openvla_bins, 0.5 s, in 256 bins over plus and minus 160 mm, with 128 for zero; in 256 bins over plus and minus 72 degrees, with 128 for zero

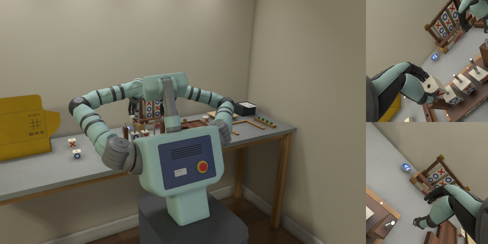R -105 -38 1794, -2 94 34, -46 -31 83, 48, tips 13 9 105, 18 69 106, 4 69 105. L -251 -28 1635, -2 94 34, 49 30 -82, 34, tips 13 -16 104, 18 -61 105, 3 -62 105. Base. Camera 1526, 2 -94 -34

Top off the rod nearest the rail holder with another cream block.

128 128 128 128 128 128 151 128 128 128 128 128 128 128 128 128 128 124 127 128 134 130 60 128 128 128 128 128 128 128 128 128 128 128 128
